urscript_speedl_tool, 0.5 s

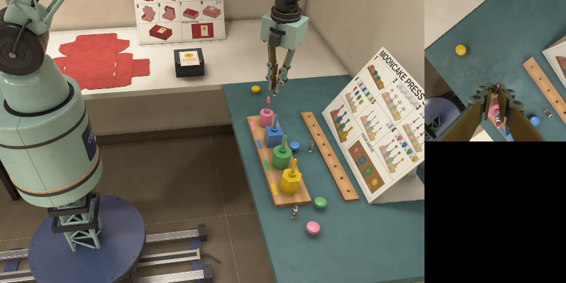R 217 689 1050, 0 100 2, 80 1 -60, 14. Base. Camera 1627, 0 67 74, 100 0 0

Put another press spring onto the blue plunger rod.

speedl(in_tool([-0.177, 0.121, -0.101, 0.00, 0.00, 0.00]), a=5)
rq_move(244)
set_base([0.000, 0.000, 0.000])
